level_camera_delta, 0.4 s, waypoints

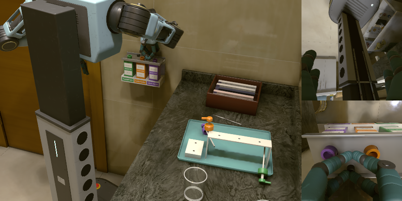R 1 699 1660, 3 99 10, -95 0 32, 0, tips 18 -5 131, 19 8 131, -19 1 125, -19 -10 130. L -371 720 1487, 7 83 -56, 99 -13 -7, 112, tips 19 66 131, 19 -66 131, -19 -66 131, -19 66 131. Base. Camera 1644, 1 51 86, 100 -1 0

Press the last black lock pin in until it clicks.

R500500500497500501509t500490500i500508500m500516506r500492502 L502501502500500500500 B500499500
